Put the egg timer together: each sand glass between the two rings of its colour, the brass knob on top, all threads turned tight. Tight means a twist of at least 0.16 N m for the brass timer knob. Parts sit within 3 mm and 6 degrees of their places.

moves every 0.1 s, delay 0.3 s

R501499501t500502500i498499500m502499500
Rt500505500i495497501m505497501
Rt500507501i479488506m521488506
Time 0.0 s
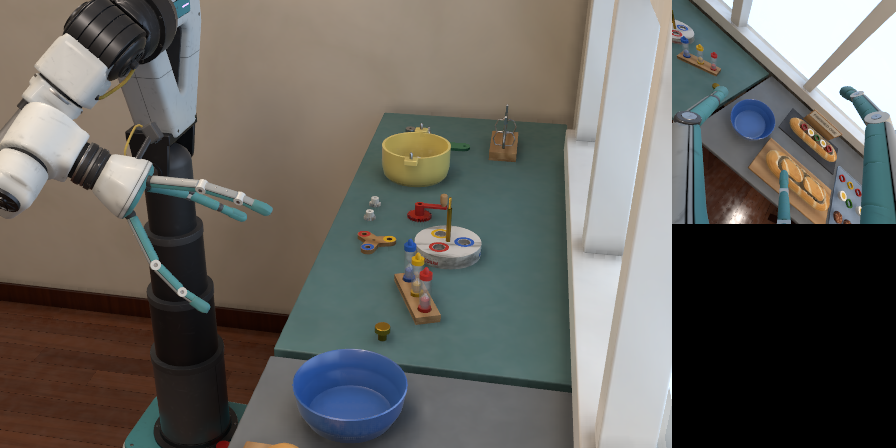C526 R468637520584554499504493400175t500404700i583548700m417548700e349650563

Rt500508501i479488506m521488506
Rt500509501i479488505m521488505
Rt500509501i479488503m521488503
Rt500509500i482490501m518490501
Rt500509500i486492500m514492500
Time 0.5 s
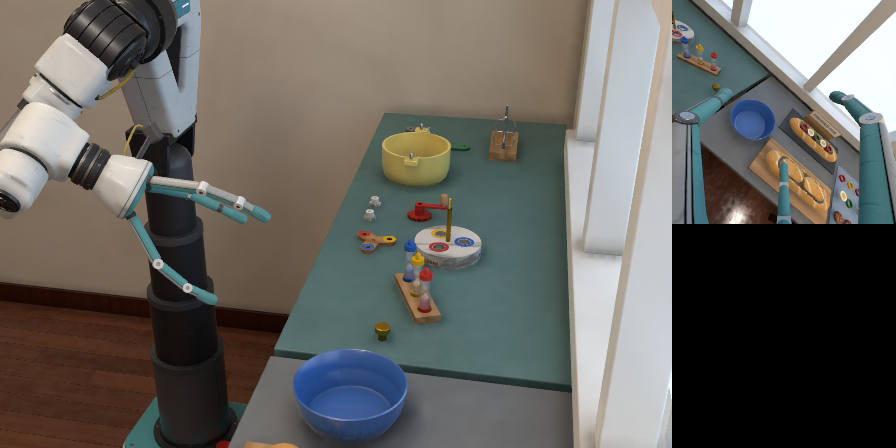C526 R468637520584554499504493400148t500411700i566538704m434538704e349650563

Rt500508500i491495499m509495499
Rt500509499i492495498m508495498
Rt500509499i493496498m507496498
Rt500508499i494496498m506496498
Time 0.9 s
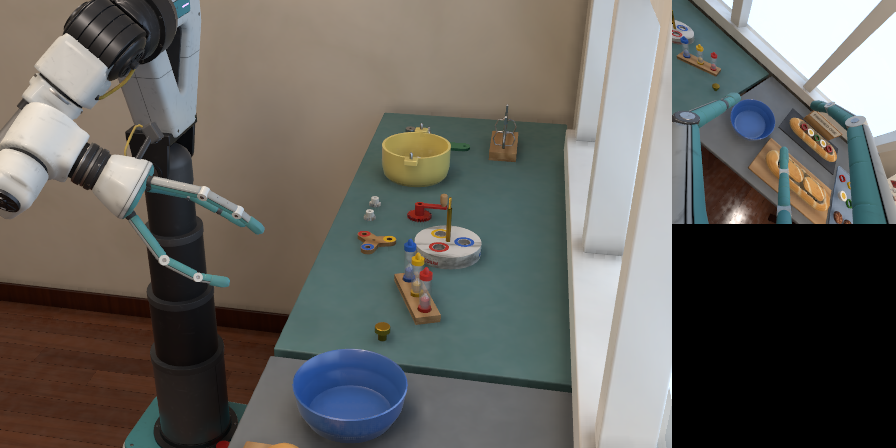C526 R468637520584554499504493400106t500424701i544525707m456525707e349650563

Rt500505499i494496497m506496497
Ri494496497m506496497
Ri494497497m506497497
Ri495497497m505497497
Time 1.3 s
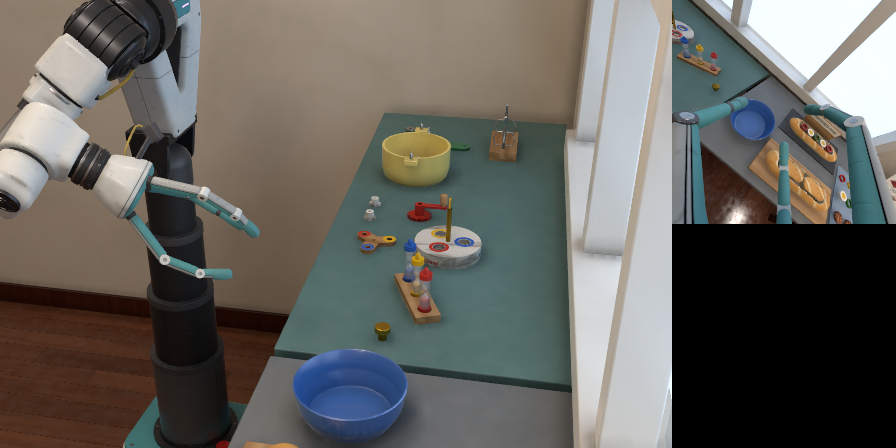C526 R468637520584554499504493400086t500434700i536521705m464521705e349650563

Ri496498498m504498498
R501498503
hold
hold
hold
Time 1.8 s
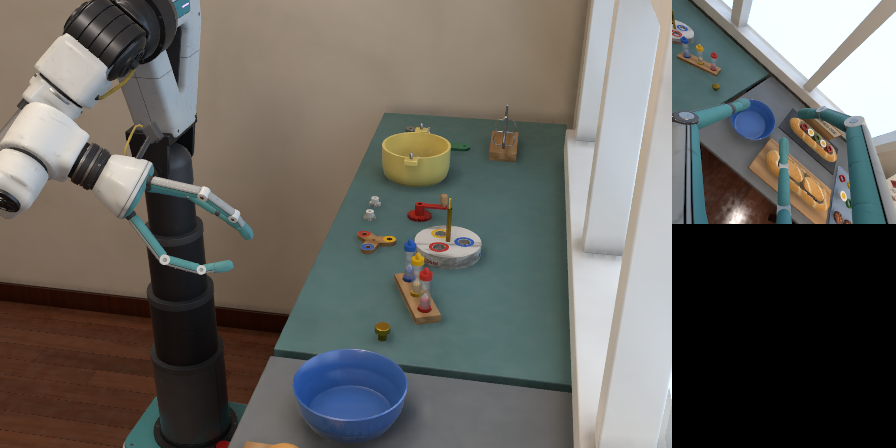C526 R468637520584554499504493400068t500437699i526515700m474515700e349650563

hold
B499504500
B498513500
B495526500
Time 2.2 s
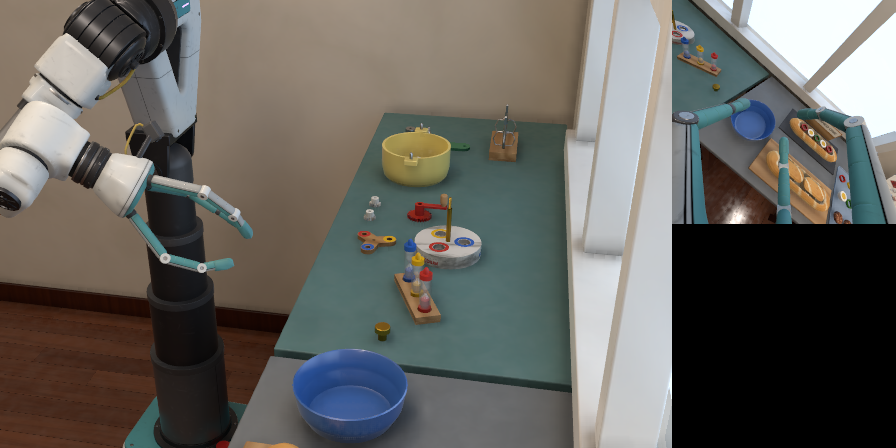C526 R468636520584554499504493400068t500437699i525514700m475514700e349650563

B493538500
B491549500
B489556500
B488561500
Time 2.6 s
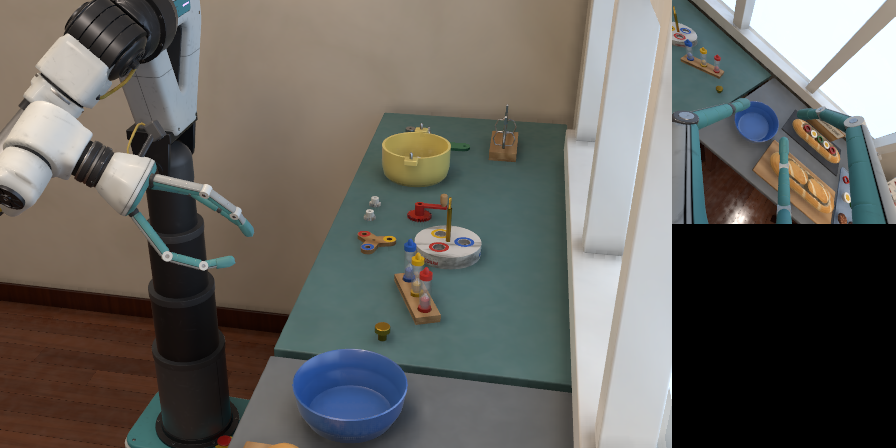C526 R468637523584554500504494400068t500437699i525514700m475514700e349650568

B488562500
B488560499
B489556499
B490550500
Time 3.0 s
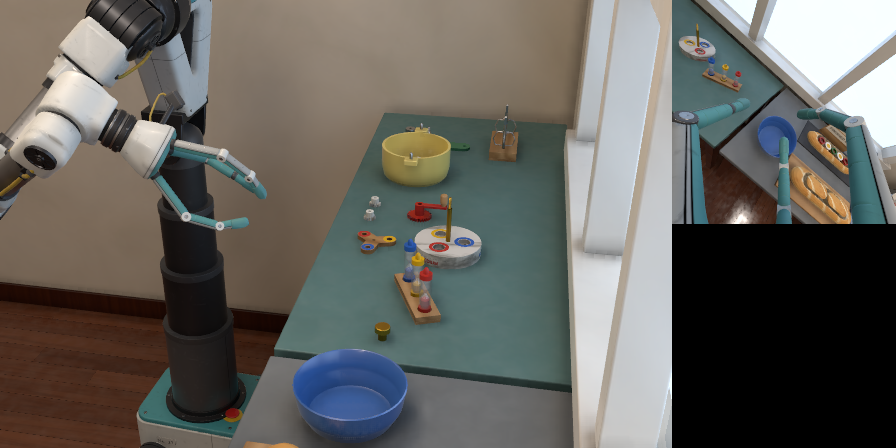C526 R470636554584554499504493400068t500437699i525514700m475514700e351650592

B492541500
B494530500
B497518500
hold
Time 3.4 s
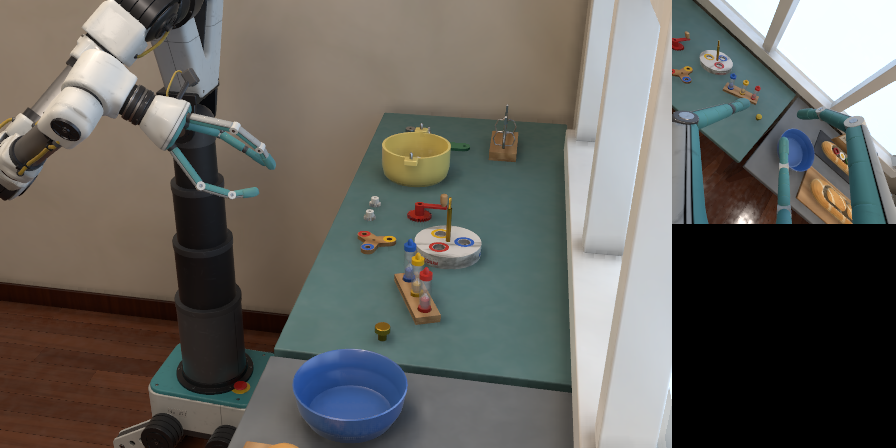C526 R472636578584554499504493400068t500437699i525514700m475514700e353650618

hold
hold
hold
hold
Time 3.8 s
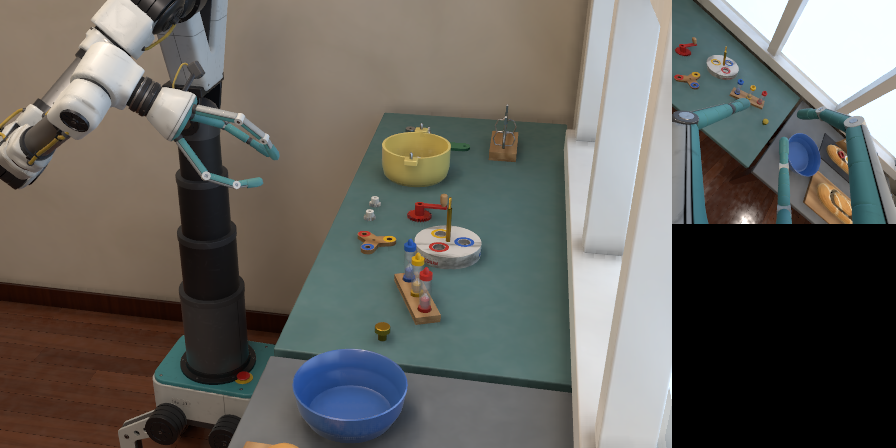C526 R473636585584554499503493400068t500437699i525514700m475514700e353650627

hold
hold
hold
hold
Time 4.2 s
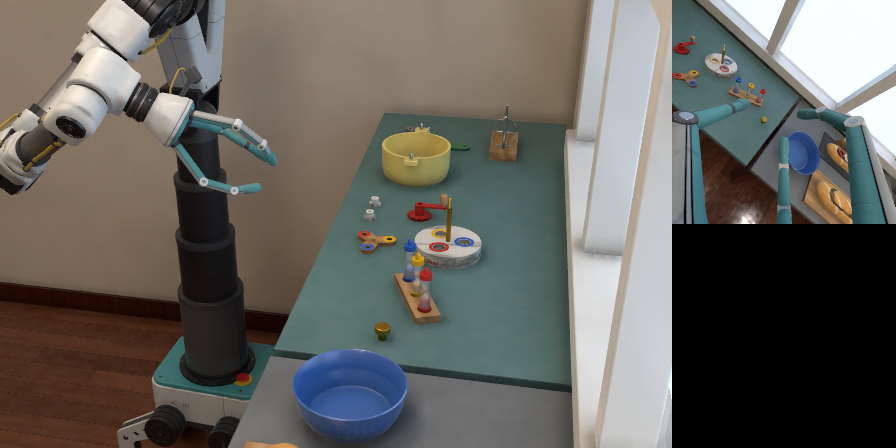C526 R472637582584554499504493400068t500437699i525514700m475514700e353650626

hold
R504502502502501501500
R509506503505503501500
R518513505510506502500
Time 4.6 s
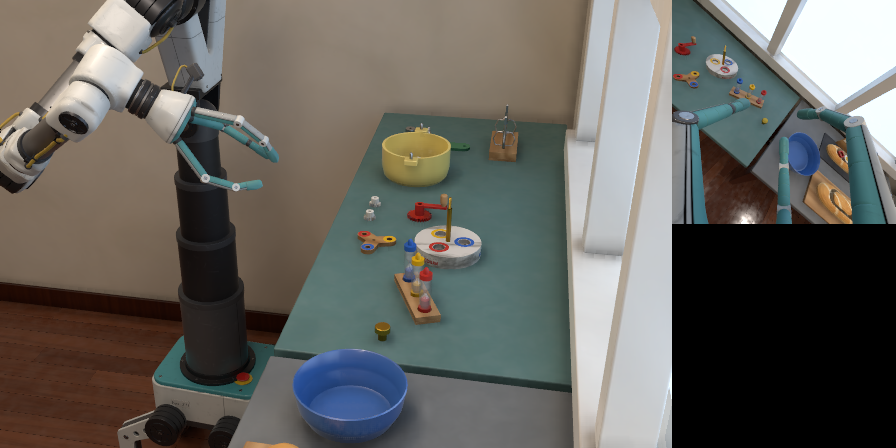C526 R473636584584554499504493400068t500437699i525514700m475514700e353650627

R526519507514508503500
R531523508517510504500
R534525509519511504500
R535527509520512504500
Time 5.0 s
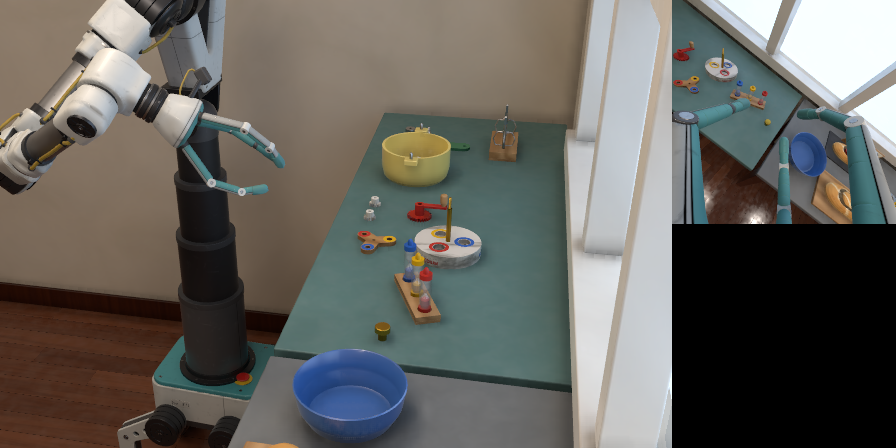C526 R476639584584555500499501400068t500437699i525514700m475514700e354650625

R536527509520512504500
R536527509520512504500
R535527509520512505500
R535527509520512505500
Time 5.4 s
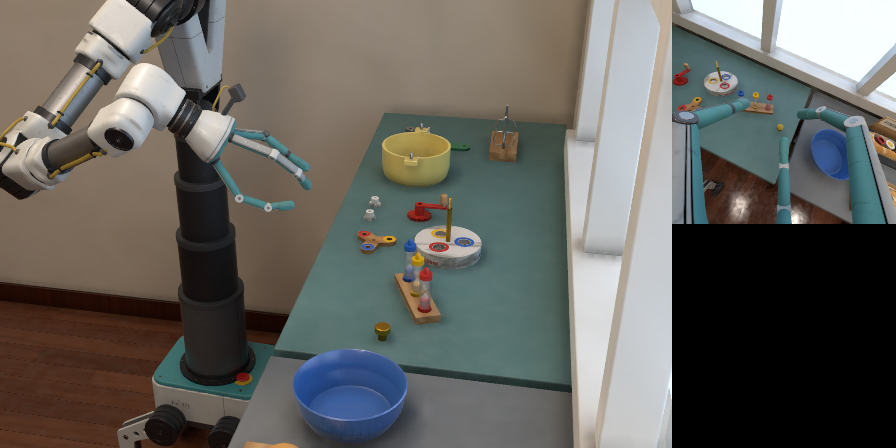C526 R486648587581558502488520403068t500437699i525514700m475514700e358650620

R535527509520512504500
R535528509520512504500
R535527509520512504500
R534527509520512504500
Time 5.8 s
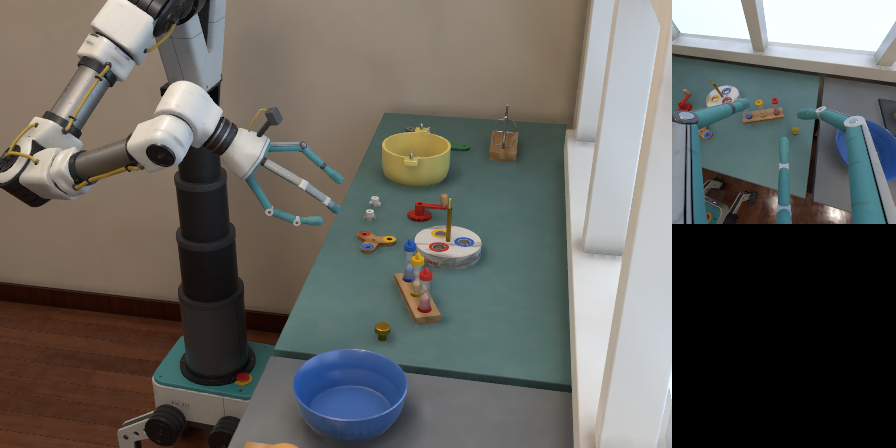C526 R500659590578562505471544415068t500437699i525514700m475514700e366651614

R534527509520512504500
R534527509520512504500e533516499
R535527509520512504500
R535528509520512505500
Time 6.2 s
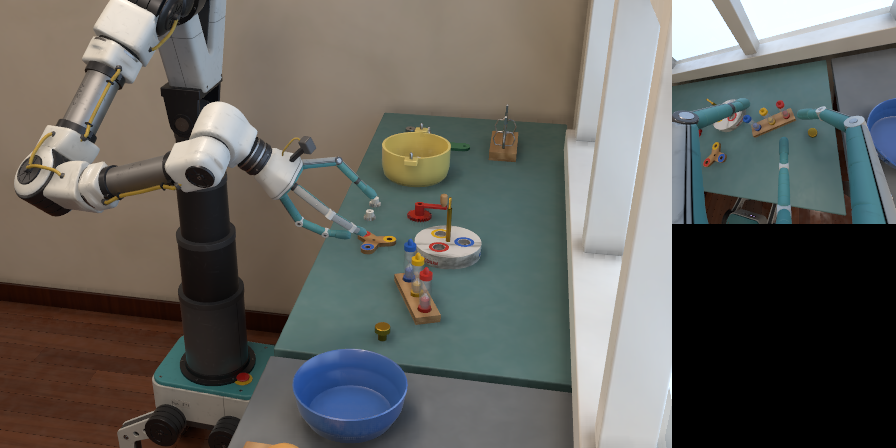C526 R512669592576564510457561434068t500437699i525514700m475514700e375653609

R534527509520512504500
R532526509519512504500
R530524509518511504500
R524519507514509503500
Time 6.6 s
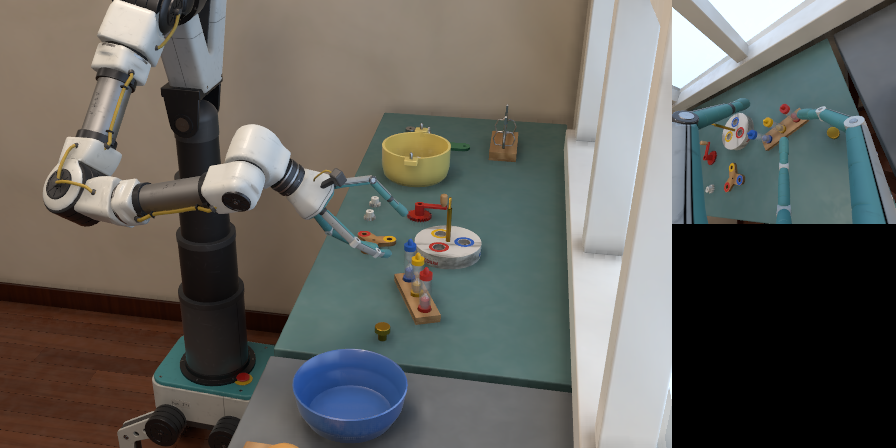C526 R524679595575565515446572457068t500437699i525514700m475514700e387659609

R516513505510506502500
R508506504
hold
hold
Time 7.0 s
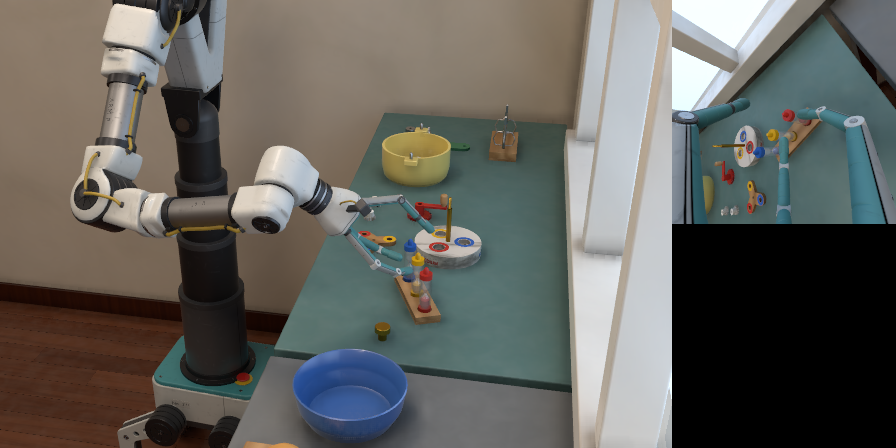C526 R534688598574565519439576480068t500437699i525514700m475514700e398663611

hold
R499499501500500500500
hold
R501500501
R504503502
R509507504
R512511505e512507507
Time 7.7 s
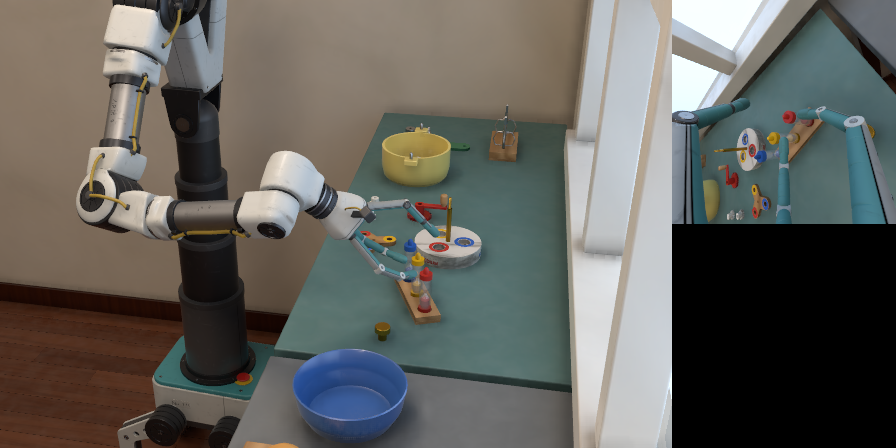C526 R536689598574564520438577483068t500437699i525514700m475514700e400665612

R514512505e513507508
R514512505
R512510505500501500500
R509507504
